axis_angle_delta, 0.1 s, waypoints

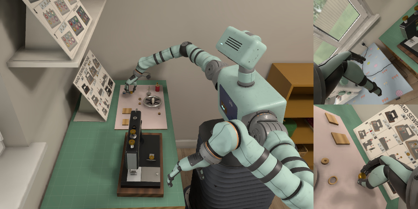R 494 -577 51, 0 0 -100, 97 26 0, 16, tips 12 24 104, 20 52 105, 6 53 105. L 413 361 343, 0 0 -100, -100 0 0, 81, tips 13 10 103, 18 -89 104, 3 -90 105. Base. Camera 604 809 966, -16 -79 -59, -98 18 3

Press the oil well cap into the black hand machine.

right position: 1.1 4.6 2.0; rotation: 0.34 -0.23 -0.91 0.5; gripper: 0.0; thumb: 0.1 0.9 -0.2; index: -0.1 -0.4 -0.1; middle: 0.0 -0.4 -0.2
left position: 0.0 0.1 -0.1; rotation: -0.32 -0.86 -0.41 0.2
base: 0.0 0.0 0.0
